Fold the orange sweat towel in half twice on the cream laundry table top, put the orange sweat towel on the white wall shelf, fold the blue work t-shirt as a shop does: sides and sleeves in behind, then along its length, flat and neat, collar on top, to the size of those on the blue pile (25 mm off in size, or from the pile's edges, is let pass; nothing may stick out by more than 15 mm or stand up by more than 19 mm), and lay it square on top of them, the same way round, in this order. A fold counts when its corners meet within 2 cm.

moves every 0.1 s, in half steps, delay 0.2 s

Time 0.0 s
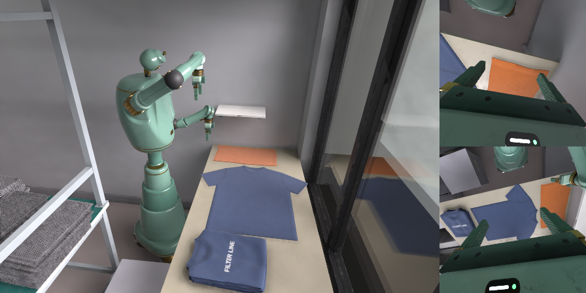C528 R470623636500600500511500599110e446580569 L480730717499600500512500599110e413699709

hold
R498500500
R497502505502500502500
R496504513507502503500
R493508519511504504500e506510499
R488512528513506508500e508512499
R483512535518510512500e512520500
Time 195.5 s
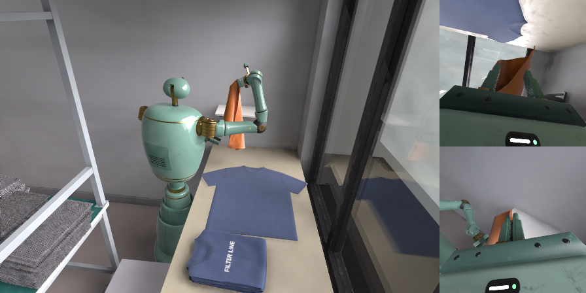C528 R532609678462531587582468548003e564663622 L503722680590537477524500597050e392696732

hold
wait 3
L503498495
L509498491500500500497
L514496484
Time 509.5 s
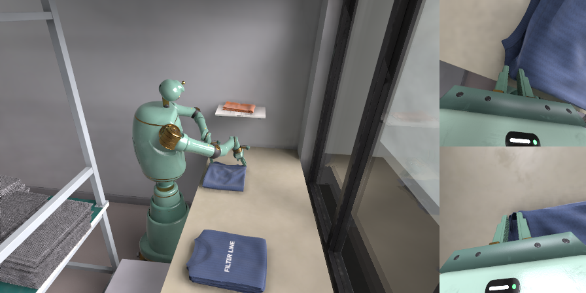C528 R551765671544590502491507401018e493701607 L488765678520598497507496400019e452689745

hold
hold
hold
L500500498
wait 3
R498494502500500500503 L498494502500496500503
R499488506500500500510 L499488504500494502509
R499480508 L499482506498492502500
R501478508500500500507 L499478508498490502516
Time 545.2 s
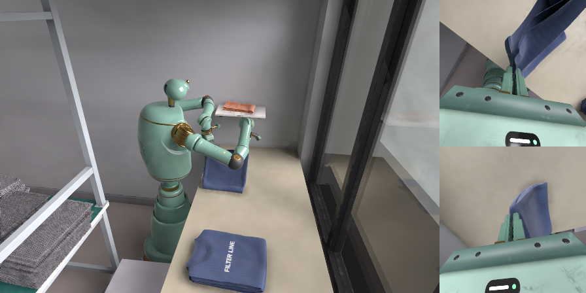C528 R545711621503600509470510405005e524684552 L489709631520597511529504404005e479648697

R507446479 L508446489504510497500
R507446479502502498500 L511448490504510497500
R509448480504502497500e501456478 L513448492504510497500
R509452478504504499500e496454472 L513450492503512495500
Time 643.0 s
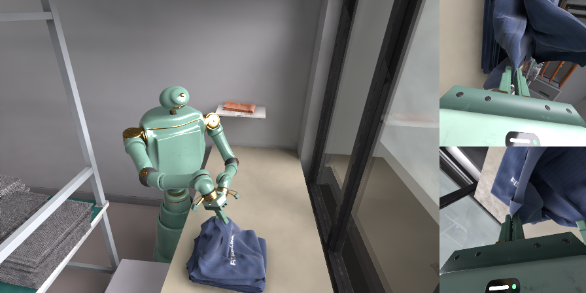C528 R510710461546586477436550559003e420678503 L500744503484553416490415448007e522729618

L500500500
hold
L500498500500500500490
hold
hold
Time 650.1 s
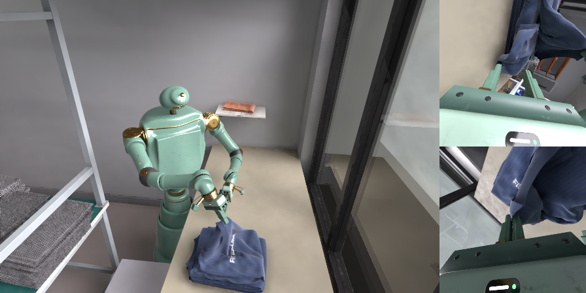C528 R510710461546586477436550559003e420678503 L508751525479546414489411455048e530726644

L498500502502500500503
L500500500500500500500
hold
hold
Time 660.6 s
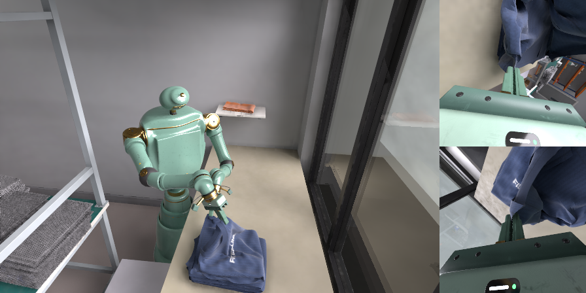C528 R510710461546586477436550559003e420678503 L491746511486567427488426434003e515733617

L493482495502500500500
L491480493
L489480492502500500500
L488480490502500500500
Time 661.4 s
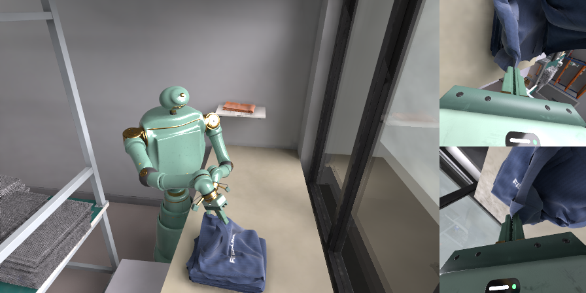C528 R510710461546586477436550559003e420678503 L487739507486569429488428432003e512731610

L490488485504500499500
L489490483504500499500
L489490481504500497500
L487492482504500499500
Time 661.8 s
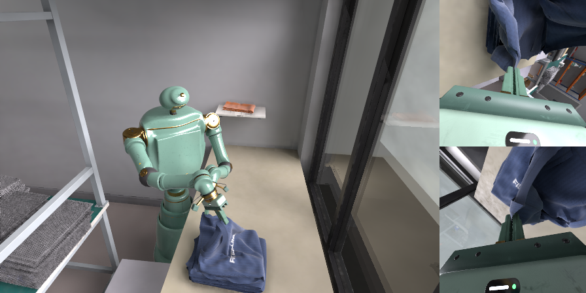C528 R510710461546586477436550559003e420678503 L485737504487571431487430430003e511730604

L489492481504500499500
L489494483504500499500
L491496483
L492496487502500500500
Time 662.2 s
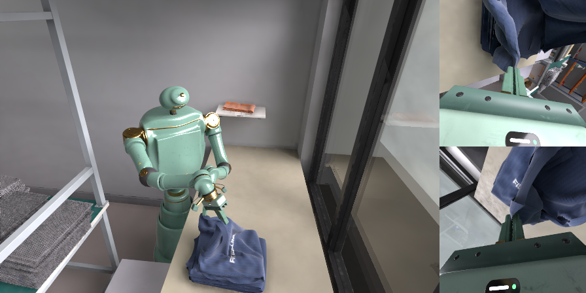C528 R510710461546586477436550559003e420678503 L483736500487573433487432428003e509727598

L497498492
L497498496
hold
hold
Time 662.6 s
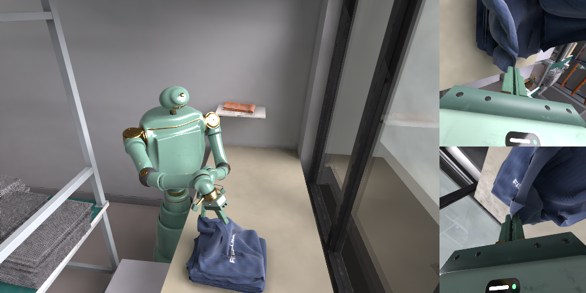C528 R510710461546586477436550559003e420678503 L482735497487574434487433427003e508726596

hold
L498496502
L496494503
L494490503502500500500
L493488505
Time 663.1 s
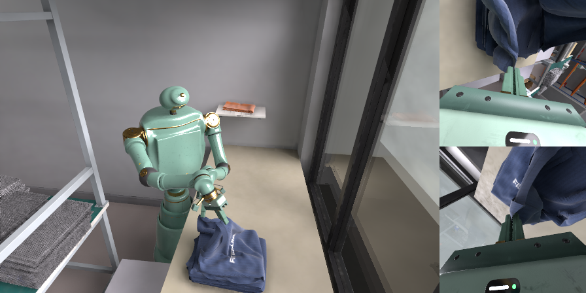C528 R510710461546586477436550559003e420678503 L481735497487574434487433427003e508726595

L489486506
L489486508502500500500
L489484508
L489484506502502500500e484498490
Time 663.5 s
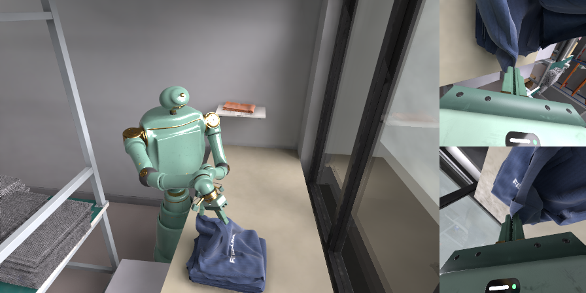C528 R510710461546586477436550559003e420678503 L479732499488575435487434426003e506726594

L489486506
L489488506502500498500
L490490503
L494492503502500500500
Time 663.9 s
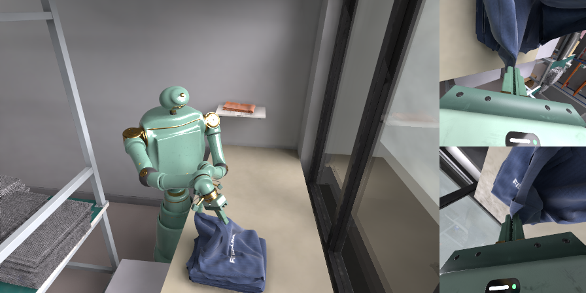C528 R510710461546586477436550559003e420678503 L477729500488576436486435425003e504726593

hold
hold
L500498500
hold
hold
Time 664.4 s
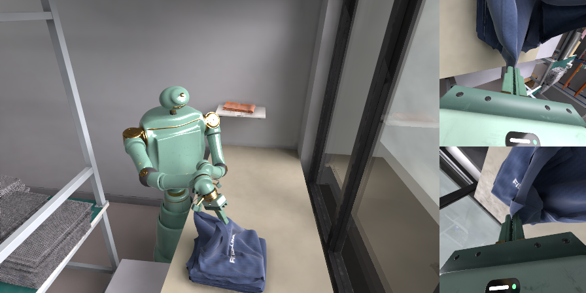C528 R510710461546586477436550559003e420678503 L476728500488577437486436425003e503725592

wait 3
L497500496
L497500490
L493498483
L493498477
L490500471
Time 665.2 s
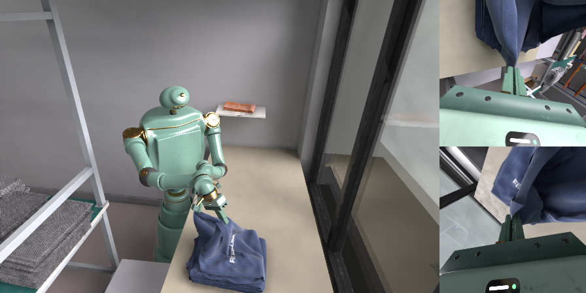C528 R510710461546586477436550559003e420678503 L476728498488577437486436425003e503724590

L489500469
L489500467
L489502467
L491502469
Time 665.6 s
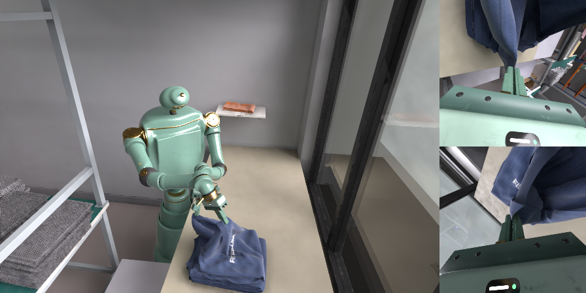C528 R510710461546586477436550559003e420678503 L474729492488577437486436424003e501721585

L492502471
L492506471500500500500
L492510471502500500500
L492510471
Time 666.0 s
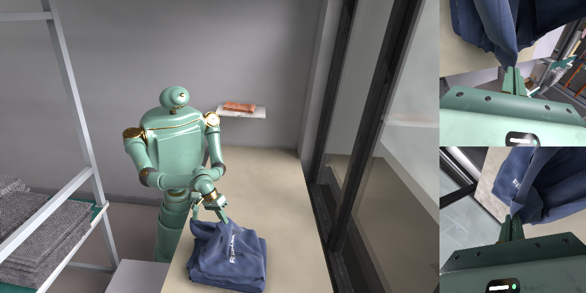C528 R510710461546586477436550559003e420678503 L472730484488577437486436424003e500717581

L492514471
L492516471502498500500
L492518473
L492518475
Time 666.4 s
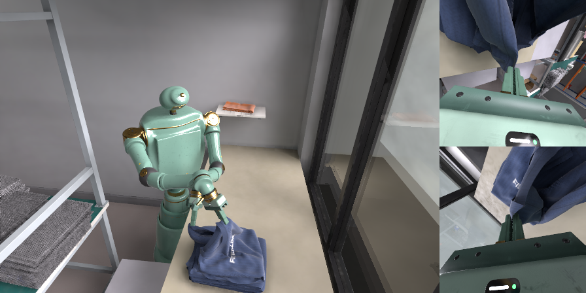C528 R510710461546586477436550559003e420678503 L470733478488578438486437424003e497713576

L493516479
L496512486500500500500
L499508492
L499502496
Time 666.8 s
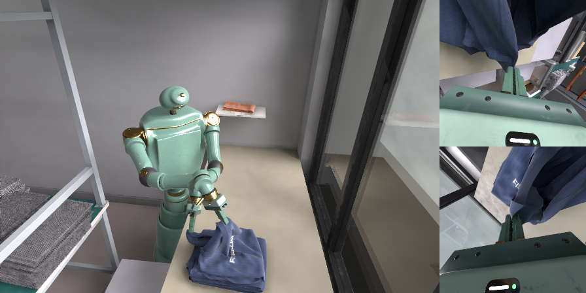C528 R510710461546586477436550559003e420678503 L469737472488578439486438423003e496710573

hold
hold
hold
hold
L500500498
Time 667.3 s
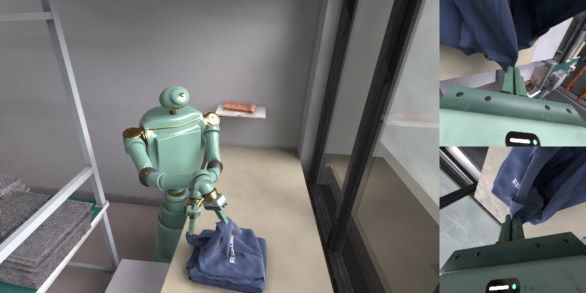C528 R510710461546586477436550559003e420678503 L469738471488578439486438423003e495710573

L499500494496500501500
L500500488492500501500
L502500486490500501500
L501498482488498502500
L501500480488498502500
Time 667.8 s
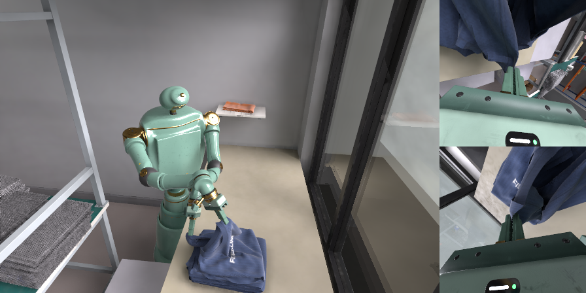C528 R510710461546586477436550559003e420678503 L469738469488576436486435425003e496709573

L499500478486498502500
L499500478486498502500
L501500480486498502500
L501498480486498502500
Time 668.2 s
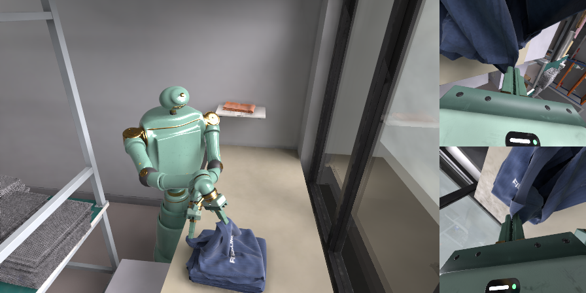C528 R510710461546586477436550559003e420678503 L469738465488570430488429431003e496709572

L501500482488498502500
L500500486488500502500
L501498490490500501500
L501500492
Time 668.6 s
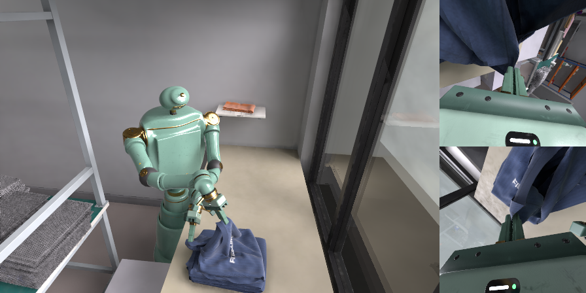C528 R510710461546586477436550559003e420678503 L469738460488563424490423437003e495709572

hold
L500498500498500500500
hold
hold
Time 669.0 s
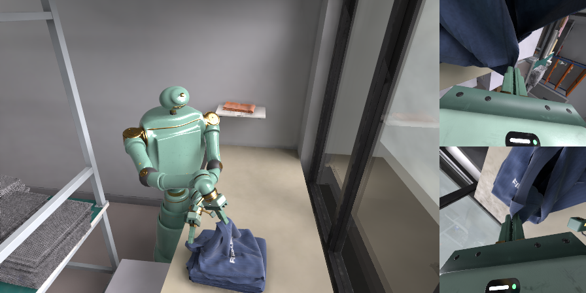C528 R510710461546586477436550559003e420678503 L469739459488561421491420440003e495708572

hold
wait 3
L500502500
L500504498
L501506496
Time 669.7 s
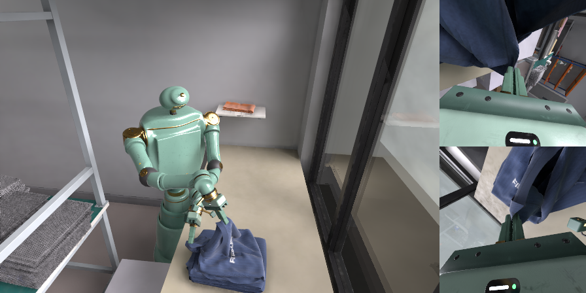C528 R510710461546586477436550559003e420678503 L470739459488560421491420440003e495708572

L503510495
L505512495498500500500
L505512493
L505514493
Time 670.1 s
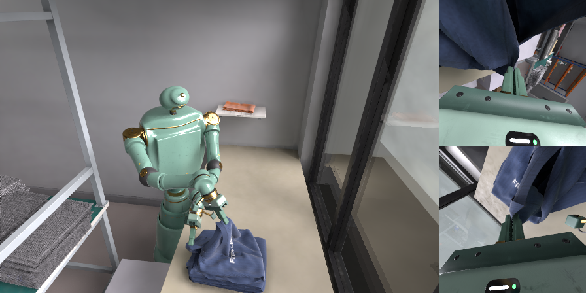C528 R510710461546586477436550559003e420678503 L470741458488560421491420441003e495708571

L503514493
L503514495498500500500
L505514495
L505514495
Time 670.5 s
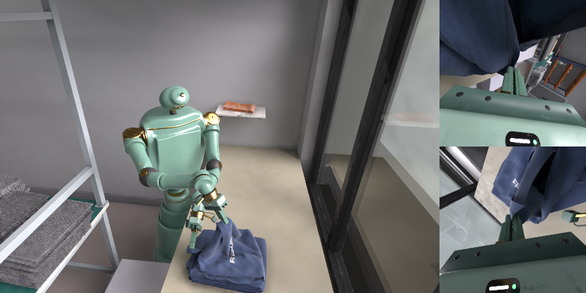C528 R510710461546586477436550559003e420678503 L471744456488559421491420441003e494706570

L503512493
L503508495
L502504498
hold
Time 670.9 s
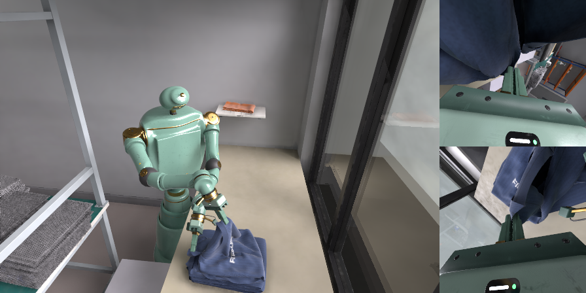C528 R510710461546586477436550559003e420678503 L472748454488559420491419441003e493704569

hold
hold
L500500502498500500522
hold
hold
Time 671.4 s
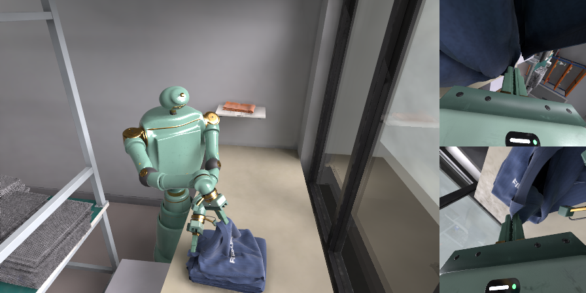C528 R510710461546586477436550559003e420678503 L472748454488559420491419442011e493704569

L498498500
hold
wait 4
L499490504
L499482508
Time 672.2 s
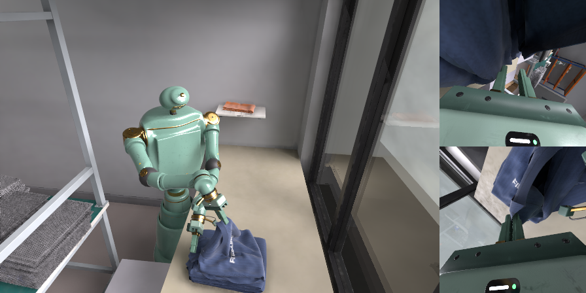C528 R510710461546586477436550559003e420678503 L472748454487559420491419442025e493704569

L500474516
L501466520500500500505
L502464526
L503466534502500500509
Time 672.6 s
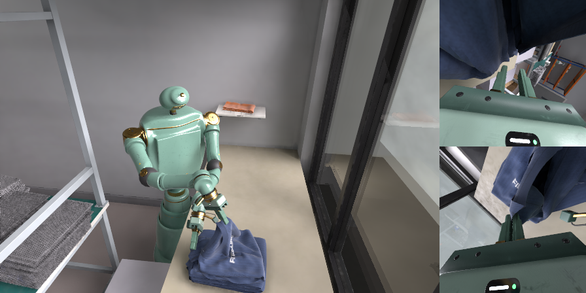C528 R510710461546586477436550559003e420678503 L472742457488559420491419442029e496708572

L506472540
L507476546502500500508
L509480549
L510482553504500499508
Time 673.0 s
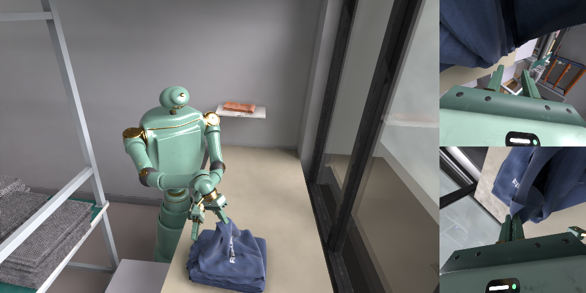C528 R510710461546586477436550559003e420678503 L474736466488559420491420441046e501714578

L510486553
L511488551502502500504
L511490547501506494500
L513492545500512484504
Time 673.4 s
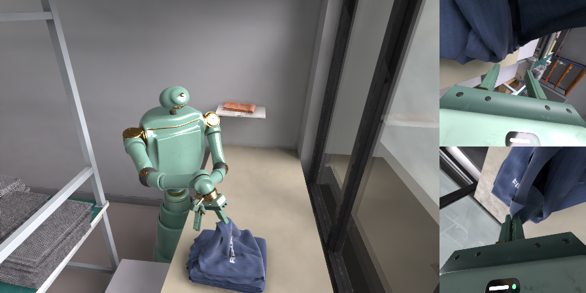C528 R510710461546586477436550559003e420678503 L476733477488561421491421440058e505720586

L512492543499516480500
L512492543499518478504
L512494541497520476500
L514494540497520476504e532504526
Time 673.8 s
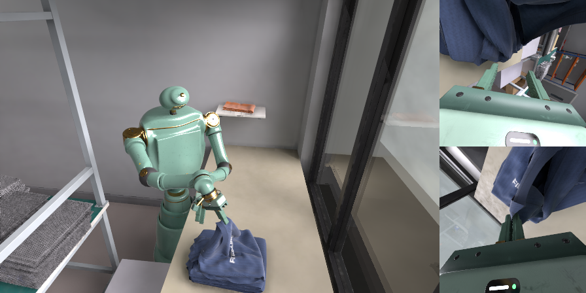C528 R510710461546586477436550559003e420678503 L479731486488562422474422443066e512722592

L516494538497518476500
L516494538497518476504
L515494536497520476500
L517494534497518476500
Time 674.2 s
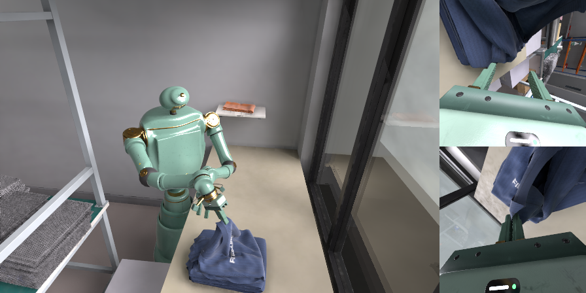C528 R510710461546586477436550559003e420678503 L483729496488561422450428451074e519723598

L516496530499516478500
L514498526499514482504
L509500519498512486500
L506500513499508490500
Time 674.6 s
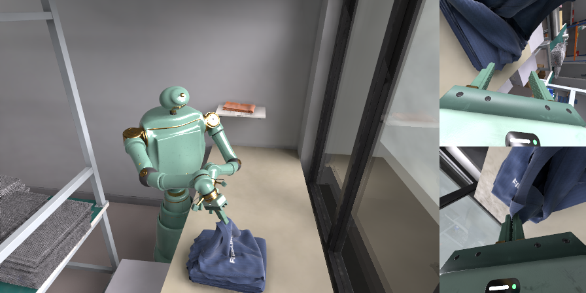C528 R510710461546586477436550559003e420678503 L486728501489562422436436458078e527721602

hold
L500498502500502498500
hold
hold
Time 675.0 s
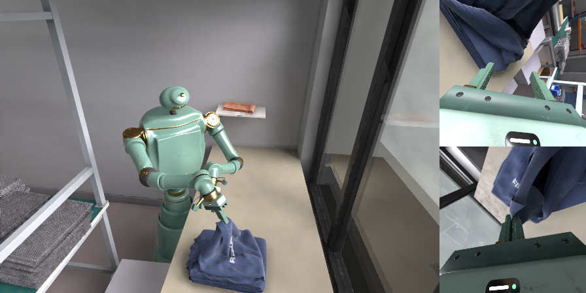C528 R510710461546586477436550559003e420678503 L487729503488562422431439462078e529720603

L507500505500502498500
L515500508499506494500
L526498512499512490500
L533498515496516486500
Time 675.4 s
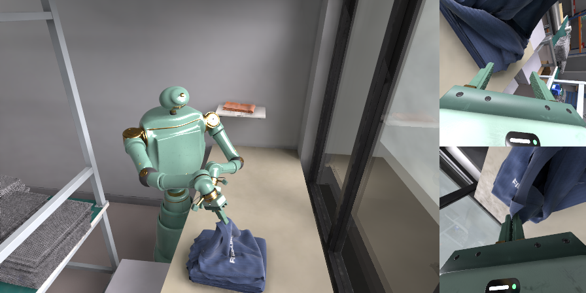C528 R510710461546586477436550559003e420678503 L488729504488562422429440463078e531719605

L543500518495518482500
L548502521497520480500
L552502521497522478500
L553502519495524479500
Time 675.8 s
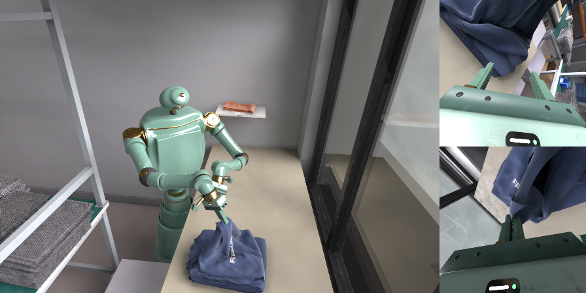C528 R510710461546586477436550559003e420678503 L497729507485561422418449475078e540714611

L555502516495522480500
L555502514495522480500e531470534
L555504514495522479500
L556506512493520477505
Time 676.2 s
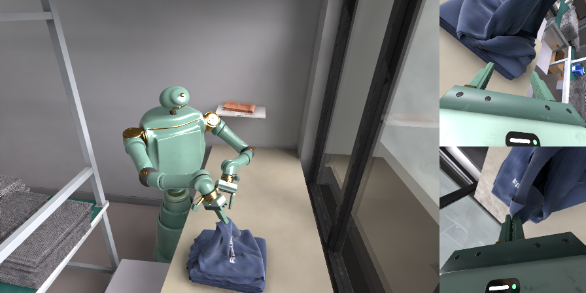C528 R510710461546586477436550559003e420678503 L509730511482561423408462492078e548707619

L560508509493518477500
L562512509493518477500
L562516509491518477500
L562518507491518477505
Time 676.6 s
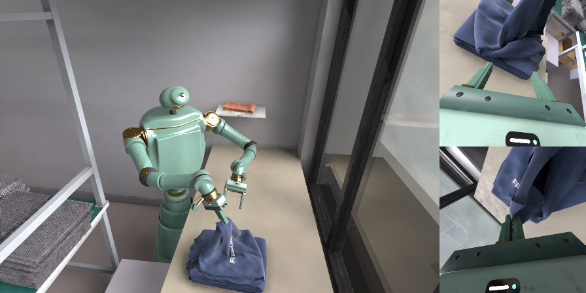C528 R510710461546586477436550559003e420678503 L522732513481560422403479507083e554701625

L557520504491516479500
L547518503491514483500
L535512501494510487500e514472502
L527508502497506490500e520458495
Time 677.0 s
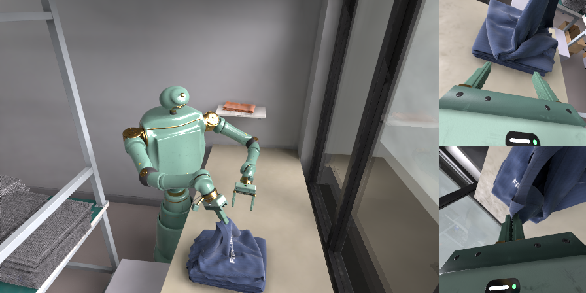C528 R510710461546586477436550559003e420678503 L534736514480558421402495520088e556697629

L517504504499504494500e514470498
Le504490499
hold
hold
